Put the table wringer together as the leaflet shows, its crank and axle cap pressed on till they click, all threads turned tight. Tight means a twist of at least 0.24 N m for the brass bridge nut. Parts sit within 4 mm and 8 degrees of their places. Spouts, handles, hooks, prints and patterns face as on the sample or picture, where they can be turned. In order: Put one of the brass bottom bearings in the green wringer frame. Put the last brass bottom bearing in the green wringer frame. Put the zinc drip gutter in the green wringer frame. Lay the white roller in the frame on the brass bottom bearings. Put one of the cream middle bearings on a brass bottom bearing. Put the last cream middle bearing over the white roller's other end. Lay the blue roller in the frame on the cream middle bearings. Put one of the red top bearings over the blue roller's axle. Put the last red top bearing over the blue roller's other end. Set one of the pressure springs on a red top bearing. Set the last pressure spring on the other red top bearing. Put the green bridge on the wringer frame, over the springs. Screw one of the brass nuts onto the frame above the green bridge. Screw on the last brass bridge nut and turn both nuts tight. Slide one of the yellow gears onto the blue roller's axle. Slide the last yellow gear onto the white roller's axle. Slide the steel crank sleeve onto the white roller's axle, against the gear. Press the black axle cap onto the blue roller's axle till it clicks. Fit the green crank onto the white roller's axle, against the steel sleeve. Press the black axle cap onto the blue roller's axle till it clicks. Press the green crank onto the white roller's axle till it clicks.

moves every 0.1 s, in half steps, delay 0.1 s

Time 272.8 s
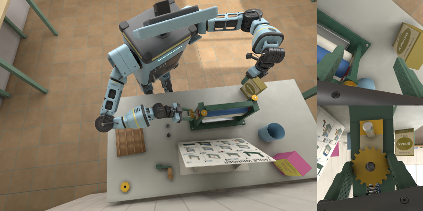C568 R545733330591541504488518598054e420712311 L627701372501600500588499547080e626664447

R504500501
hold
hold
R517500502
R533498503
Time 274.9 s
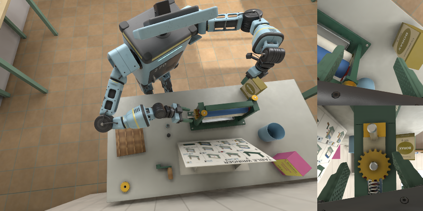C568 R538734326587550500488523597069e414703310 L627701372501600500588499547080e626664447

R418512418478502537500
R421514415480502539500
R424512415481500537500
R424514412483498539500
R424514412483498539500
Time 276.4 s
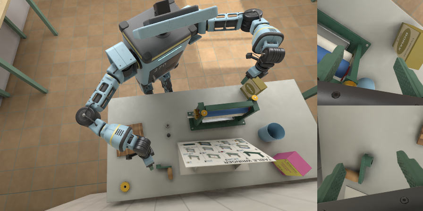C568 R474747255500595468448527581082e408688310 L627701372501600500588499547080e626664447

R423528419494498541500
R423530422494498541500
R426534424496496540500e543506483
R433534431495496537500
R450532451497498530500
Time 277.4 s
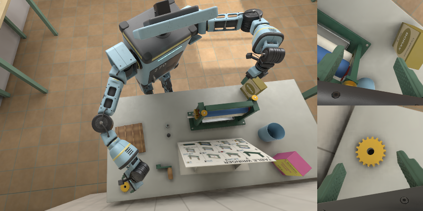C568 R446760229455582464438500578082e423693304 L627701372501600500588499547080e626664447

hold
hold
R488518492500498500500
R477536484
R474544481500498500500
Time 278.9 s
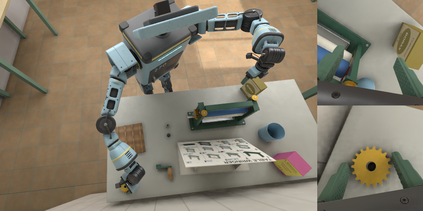C568 R440771223455581463436500577054e426698305 L627701372501600500588499547080e626664447

R500500500500500500490
R500500500500500500490
R500500500500500500490
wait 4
R501476501501502496500
R507454510502504489500
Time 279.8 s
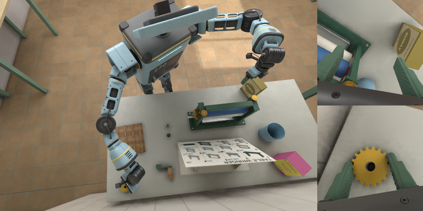C568 R440769224456582463436500577054e425697305 L627702372501600500588499547080e626664447

R531446534506508476500
R557454565507510466500
R570462580510512463500
R575470587512514461500
R576476588514514461500
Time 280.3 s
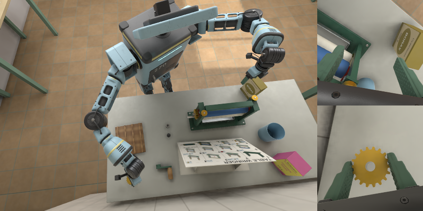C568 R455757240479594472446513583054e412691308 L627701372501600500588499547080e626664447

R575478590514514461500
R576482591516514463500
R576484594519514463500
R575488595519514463500e478494512
R575490595520514464500e479494511
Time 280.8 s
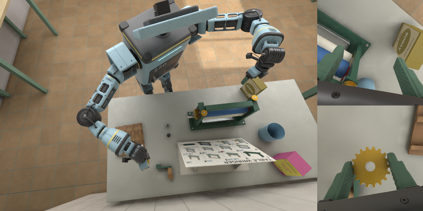C568 R475753265511599487463516592054e404690312 L627701372501600500588499547080e626664447

R575492595522514465500e483500509
R574496597523514467500e487506507
R574492597524514465500e487504507
R572494596524514465500
R575494595526514467500
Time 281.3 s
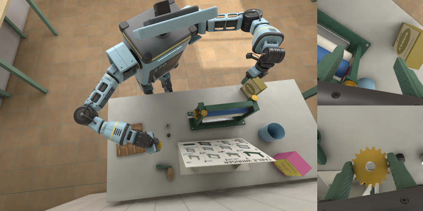C568 R495751290540591503479506598054e401691314 L627702372501600500588499547080e626664447

R578492595527512468500
R576494594529510469500
R576494591529510469500
R579492591530510468500
R578492587530510471500e528528491
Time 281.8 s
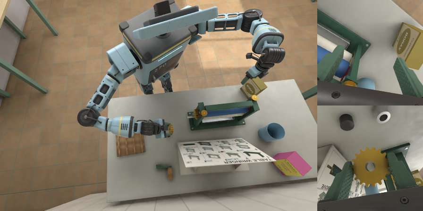C568 R516749315566573519489485598054e404697313 L627701372501600500588499547080e626664447

R576494580530508474500e538530489
R570494566526506478500
R558496541519504482500
R543496519511502488500
R530496506505500494500
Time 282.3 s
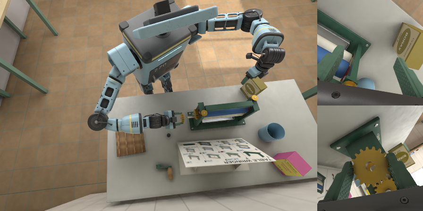C568 R533747329579554529489467594054e414704310 L627702372501600500588499547080e626664447

R518500501
R510500501
hold
hold
hold
R500500500500502500500
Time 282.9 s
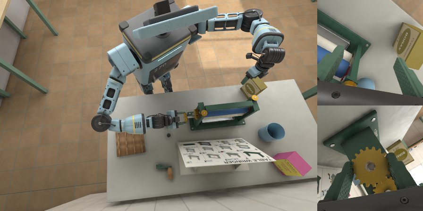C568 R536747330579554529489466593054e416705309 L627701372501600500588499547080e626664447

R503502500
R507500501
R510500501499500501500
R510500501
R508500500
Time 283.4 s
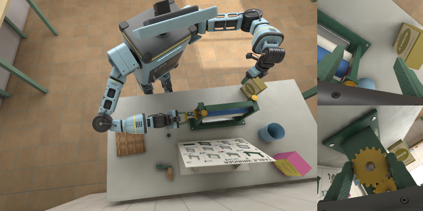C568 R538747330579555528490467594054e418706309 L627701372501600500588499547080e626663447

hold
hold
hold
R521500504
R544500506
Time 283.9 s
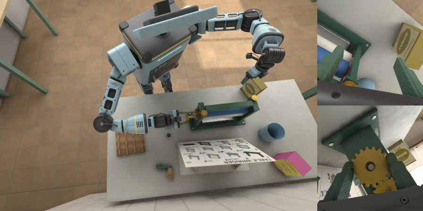C568 R540747330579555528490467594054e421707308 L627701372501600500588499547080e626663447

R554500507
R550500506
R534500505
R517498502
R507500501
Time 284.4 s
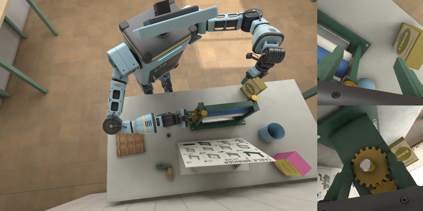C568 R551747331579555528490467594054e431710307 L627701372501600500588499547080e626664447

hold
hold
hold
R500500500500500500515
hold
hold
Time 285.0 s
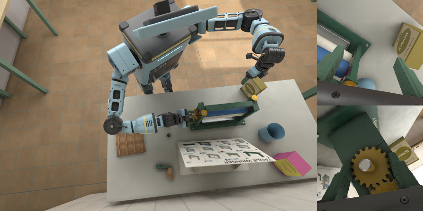C568 R551747331579555528490467594069e432710307 L627701372501600500588499547080e626663447

hold
R486500498501500501500
R460500496506502505500e466484501
R443500493517506516500e458474498
R436496489532510533500
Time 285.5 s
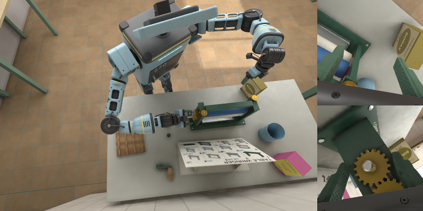C568 R544747330576557530494461592069e426707307 L627701372501600500588499547080e626664447

R436496481540514546479
R441494472540516551500
R442498465538518555500
R442502462534520554500
R442504462530522556500
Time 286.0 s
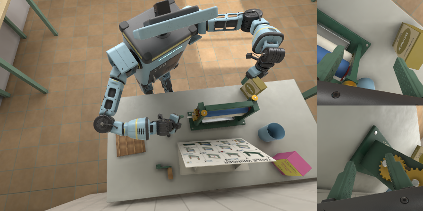C568 R527747323551574543533436570048e423699306 L627701372501600500588499547080e626664447

R442504462526522557500
R444504461524524559500
R442506459520524560500
R449514466516526559500e531478491
R464526474512526560500
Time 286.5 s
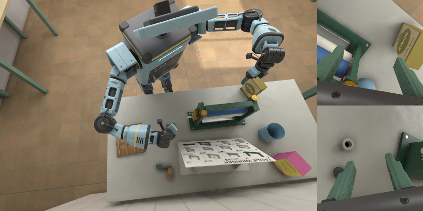C568 R512749313519583553578455543048e427694303 L627701372501600500588499547080e626664447

R481536491507526559500
R499546510505524559500
R505540521500520550500
R501530520498516537500
R496518513498510523500
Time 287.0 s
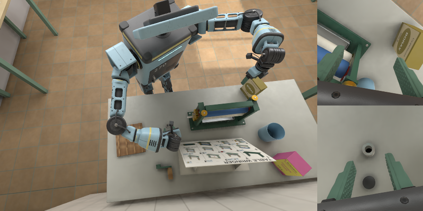C568 R510759314490583555597496523048e442695302 L627702372501600500588499547080e626664447

hold
hold
hold
R498518514
R494536527501502499500
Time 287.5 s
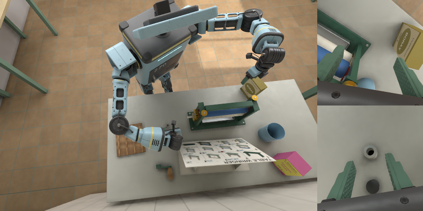C568 R509761316488582555598500522048e443696302 L627701372501600500588499547080e626663447

R492544531
R495538526
R496528519
R498518511
R500508506
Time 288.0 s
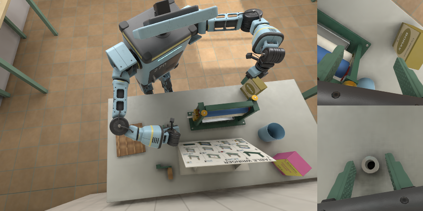C568 R508770322488582556598500521048e442700303 L627701372501600500588499547080e626664447

R500502503
hold
R500498500500500500460
R500500500500500500460
R500500500500500500460
R500500500500500500472
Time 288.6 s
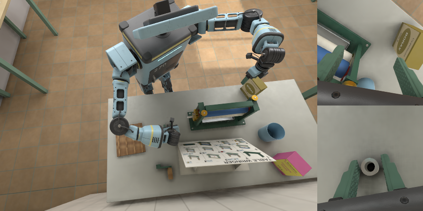C568 R508770323488582556598500521025e442700303 L627701372501600500588499547080e626664447

hold
hold
R500484500503498494500
R503470500502494486500
R507464501503488467500
R511464502507482449500
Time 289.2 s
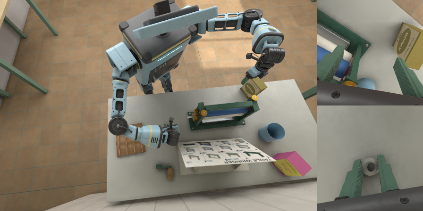C568 R508766323493582556597492524024e438699303 L627701372501600500588499547080e626663447

R517466505505480439500
R524468506501480438500
R530470509497480439500
R532472513494480439500
R532474516491482439500
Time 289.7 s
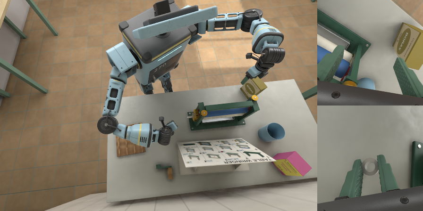C568 R515757325527577559571443541024e424701306 L627701372501600500588499547080e626664447

R530474518487484438500
R532474516484486438500e465508514
R534474513480486440500
R537476510477488440500
R537482507474492443500
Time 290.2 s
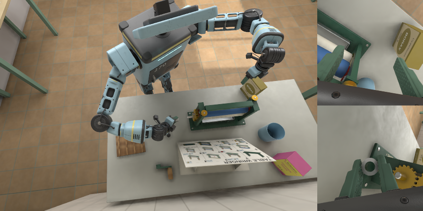C568 R524750329558561554524424560024e416705310 L627701372501600500588499547080e626663447

R536486506474494448500
R533490503476496455500
R527494501483498468500
R518498501490498482500
R517500502494500492500
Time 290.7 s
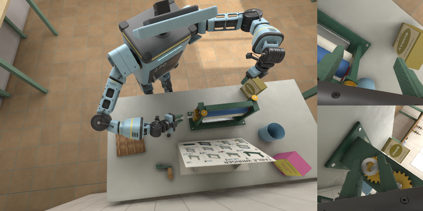C568 R532747330577544546493435575024e414711312 L627701372501600500588499547080e626663447

R514500502
R510500501
hold
hold
hold
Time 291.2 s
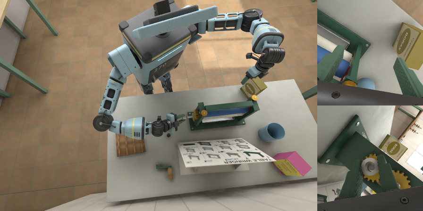C568 R535747330578543545491436576024e416712312 L627701372501600500588499547080e626663447

R503500500500498500500
R507500501501496501500
R510500501
R510500501500500500500
R508500500
R507498501
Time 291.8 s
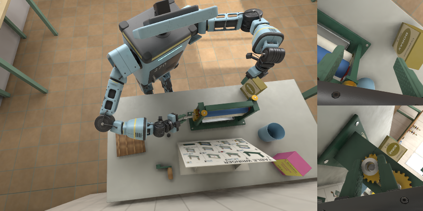C568 R537747330577544546491436576024e419712311 L627701372501600500588499547080e626663447

R506498500
R503500500
hold
hold
R516500504
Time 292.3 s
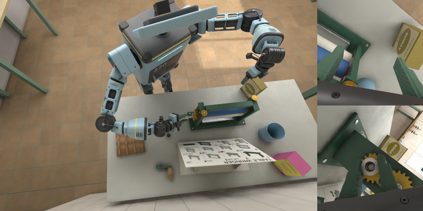C568 R538747330577544546491436576024e419713311 L627701372501600500588499547080e626663447

R531500505
R537500505
R533500503
R523498502
R511498502
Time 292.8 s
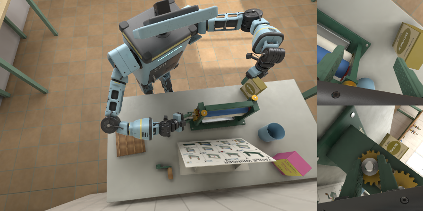C568 R546747331577543546490436576024e427714310 L627701372501600500588499547080e626663447

R504500501
hold
hold
R500500500500500500511
hold
hold
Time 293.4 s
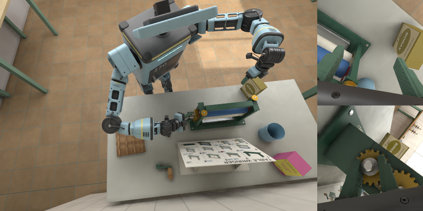C568 R547747331577544546491436576035e428714310 L627701372501600500588499547080e626663447

hold
R496500499
R476502496501500501500
R453502494506502505500
R442502489518508522500
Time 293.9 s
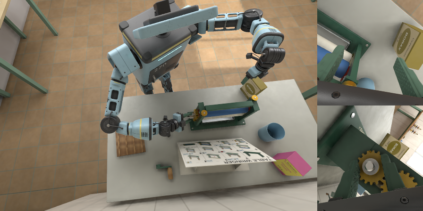C568 R541748331577544547492434575035e423713310 L627702372501600500588499547080e626663447

R444500483529514539512
R451498473535516547500
R457498464535518550500e493458487
R458500457533522550500
R460502454533524550500
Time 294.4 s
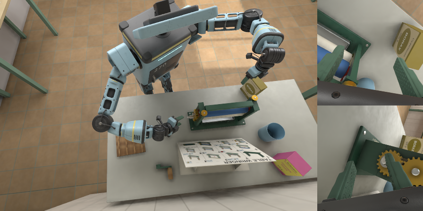C568 R528747323564558551534420550047e418703308 L627702372501600500588499547080e626664447

R465504453530524550500
R469506451527526550500
R470508450526528552500
R470512450523528552500
R469514451520530552500
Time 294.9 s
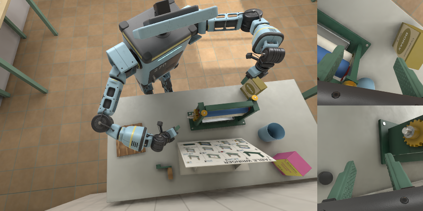C568 R519749309546571554577438515047e422698306 L627701372501600500588499547080e626663447

R466516451520532552500
R462520456517532552500
R462524461514534552500
R469528471510532548500
R475534482508530544500
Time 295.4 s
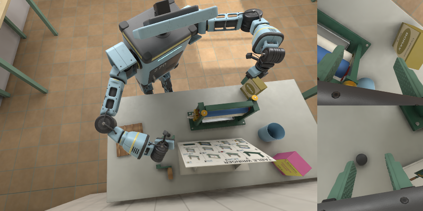C568 R509755298527580554596481481047e427695304 L627701372501600500588499547080e626663447

R487530496505524535500
R496522507502518524500
R502510507500508511500
hold
R500500500500500500500
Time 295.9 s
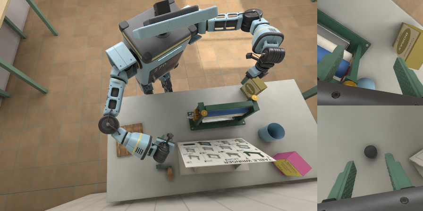C568 R507760299519582554595500467047e431695303 L627701372501600500588499547080e626663447

hold
R500504503
R505518513
R511534524500498500500
R512542528e511512500
R511540527500498500500
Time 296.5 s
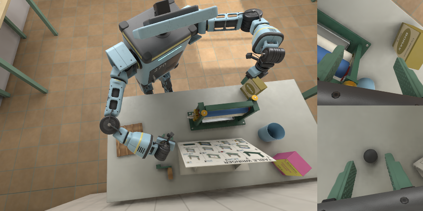C568 R509766303518582554595500468047e432697303 L627701372501600500588499547080e626664447

R505530521
R502516513
R502508504
hold
hold
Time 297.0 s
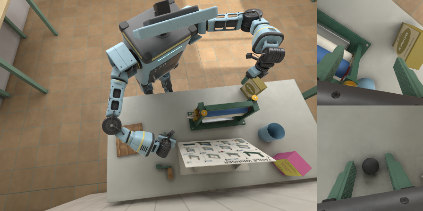C568 R510771306518582554595500469047e433699303 L627701372501600500588499547080e626664447

R500500500500500500460
R500500500500500500460
R500500500500500500460
R500500500500500500467
hold
hold
